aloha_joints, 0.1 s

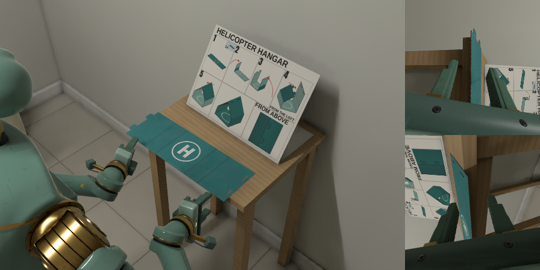R joints 31 53 -61 126 -13 -59 -1, 509 -181 11, 92 23 -33, -29 -19 -94, 44. L joints 25 13 -56 105 -25 -112 7, 514 154 11, 84 51 -17, 31 -19 93, 44. Torso joints 240. Base. Camera -66 -723 1008, 53 51 -68, 69 -72 -1
[0.441, 0.233, -0.979, 1.833, -0.436, -1.954, 0.130, 0.40, 0.538, 0.924, -1.070, 2.193, -0.225, -1.036, -0.014, 0.40, 0.240, 0.000, 0.000, 0.000]

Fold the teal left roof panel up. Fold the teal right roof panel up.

[0.461, 0.216, -0.985, 1.732, -0.532, -1.893, 0.295, 0.40, 0.498, 0.834, -1.062, 2.071, -0.529, -0.939, 0.157, 0.40, 0.240, 0.000, 0.000, 0.000]
